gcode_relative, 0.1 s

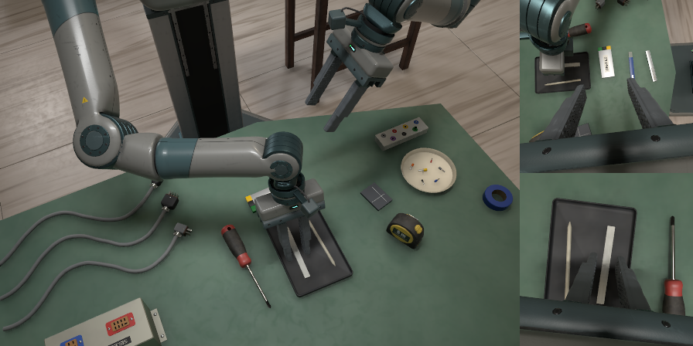R 683 42 20, 31 1 -95, 3 -100 0, 30. L 511 156 239, 5 -47 -88, -99 -11 0, 66. Camera 1068 -125 963, -53 14 -83, 31 95 -5

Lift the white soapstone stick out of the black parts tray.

T1 G91 G1 X0.0 Y0.0 Z0.0 A0.0 B0.0 C0.0 S0.0
